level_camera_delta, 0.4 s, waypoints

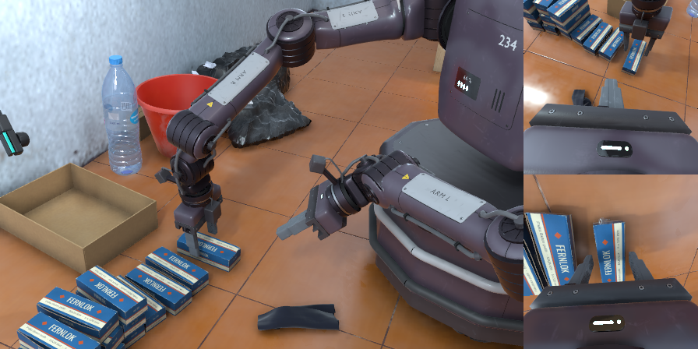R -97 753 972, 8 99 15, 46 -16 88, 62. L 67 641 858, -73 67 12, 16 0 99, 0. Camera 798, 2 52 86, 100 -4 0

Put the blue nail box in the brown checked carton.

R500500500500500500500 L504497495500500500500
